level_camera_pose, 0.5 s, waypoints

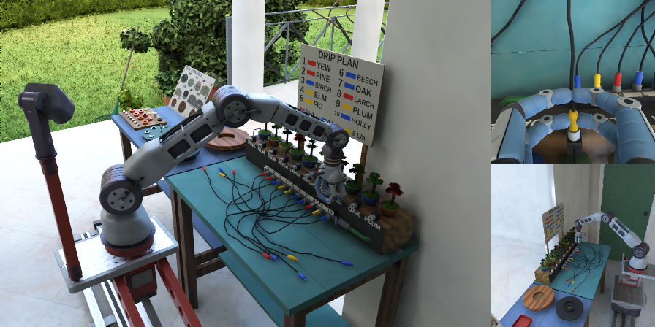R 303 795 1264, 1 100 0, -50 1 86, 0, tips 18 -8 131, 18 5 131, -18 11 130, -18 -11 129. Base. Camera 915, 0 46 89, 100 0 0
R576699566501600500450501586000t500500500i500500500m500500500r500500500 B500500500

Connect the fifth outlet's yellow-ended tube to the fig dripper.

R576698566501600500449501586024t500488500i500515500m500510501r500491502
